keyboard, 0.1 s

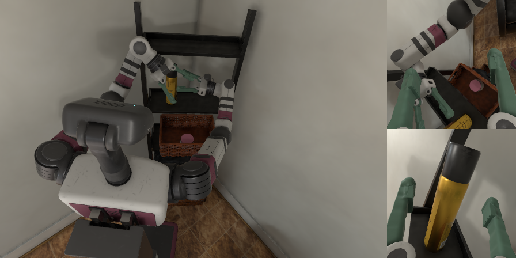R 16 724 792, -98 -5 21, 21 -3 98, 100. L 13 611 617, 72 65 -23, -55 33 -77, 100. Camera 2012, 8 81 58, 100 -10 0

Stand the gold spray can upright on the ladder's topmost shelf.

R> a3 f10 w1 e1 x24
